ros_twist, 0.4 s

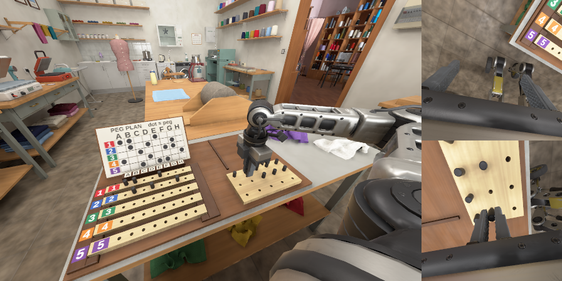R 318 -361 85, 0 0 -100, -97 26 0, 12. L 333 228 183, 0 0 -100, 0 -100 0, 110. Base. Head -36 33. Camera 112 -52 436, 68 -49 -55, -59 -81 0

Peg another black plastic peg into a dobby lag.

right_twist: {linear: {x: 0.094, y: 0.215, z: 0.006}, angular: {x: 0.01, y: 0.01, z: 0.00}}
right_gripper: {position: 0.000}
left_twist: {linear: {x: 0.000, y: 0.000, z: 0.000}, angular: {x: 0.00, y: 0.00, z: 0.00}}
left_gripper: {position: 0.110}
cmd_vel: {linear: {x: 0.000, y: 0.000}, angular: {z: 0.000}}
head: {pan: 0.00, tilt: 0.00}
